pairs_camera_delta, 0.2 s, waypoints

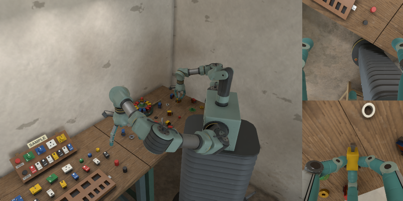R 243 -20 1992, 2 83 55, 22 -54 81, 18, tips 0 -19 146, 15 10 146, -13 7 145. L -134 172 1159, 2 83 55, -29 -52 80, 142, tips 0 82 147, 71 -41 147, -71 -41 147. Base. Camera 1159, -2 -84 -55

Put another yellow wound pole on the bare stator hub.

R: position x=-25 y=+28 z=-78 rotation rx=+0.0 ry=+0.1 rz=+0.0 grip=-15 thumb thumb_x=+0 thumb_y=+11 thumb_z=-5 index index_x=-10 index_y=-12 index_z=-7 middle middle_x=+8 middle_y=-5 middle_z=-4 | L: position x=+0 y=+0 z=+0 | base forward=+0 left=+0 turn_left=+0.0
